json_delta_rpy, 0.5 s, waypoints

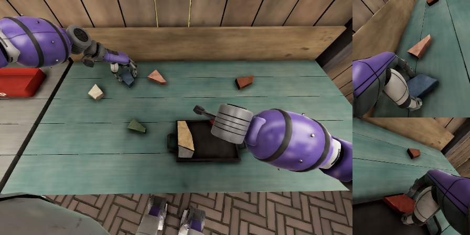R 412 -93 31, 2 0 -100, 89 -46 1, 40, tips 15 17 125, 23 72 125, 7 72 125, -10 43 55. L 561 367 25, 1 -1 -100, -72 70 -2, 51, tips 15 -13 124, 24 -80 126, 6 -79 125, -10 -41 66. Base. Head 15 60. Camera 151 17 476, 48 13 -86, 26 -97 0

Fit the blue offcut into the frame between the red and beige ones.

{"right": {"position": {"x": 2.5, "y": 0.5, "z": 27.9}, "rotation": {"roll": 0.1, "pitch": -0.1, "yaw": 1.2}, "grip": 0.91, "thumb": {"thumb_x": -0.1, "thumb_y": -21.7, "thumb_z": 0.1}, "index": {"index_x": 0.0, "index_y": 25.4, "index_z": 0.1}, "middle": {"middle_x": 0.0, "middle_y": 25.7, "middle_z": 0.1}, "ring": {"ring_x": 0.0, "ring_y": -2.4, "ring_z": 9.5}}, "left": {"position": {"x": 0.0, "y": 0.0, "z": -2.4}, "rotation": {"roll": 0.1, "pitch": -0.1, "yaw": 0.0}, "grip": 0.33, "thumb": {"thumb_x": -0.2, "thumb_y": -2.5, "thumb_z": -0.4}, "index": {"index_x": -0.5, "index_y": 7.7, "index_z": -0.4}, "middle": {"middle_x": 0.0, "middle_y": 4.0, "middle_z": -0.4}, "ring": {"ring_x": 0.0, "ring_y": 0.0, "ring_z": 0.1}}, "base": {"forward": -0.2, "left": 0.2, "turn_left": 0.0}, "head": {"pan": 0.0, "tilt": -0.2}}
